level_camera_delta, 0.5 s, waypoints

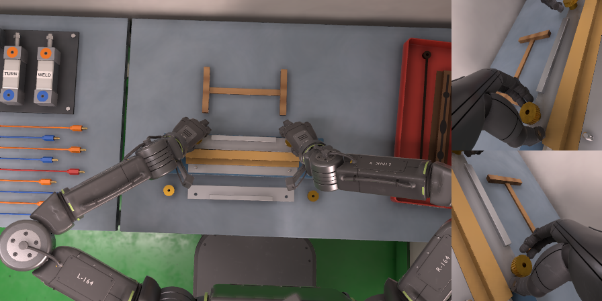R 154 1169 148, 1 100 -1, -44 2 90, 35, tips 12 15 105, 20 63 106, 5 63 105, -8 34 56, -18 32 50. L -76 1172 153, -1 100 -2, -65 -2 -76, 35, tips 13 -15 104, 20 -63 105, 6 -63 105, -8 -34 55, -18 -33 50. Base. Camera 1240, 0 99 11, 100 0 0

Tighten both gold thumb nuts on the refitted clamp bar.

R501500503501398501501t500500500i500500500m500501500r500500499l501500499 L501498503502395499499t500500499i500500500m500500500r499500500l500500500 B500500500
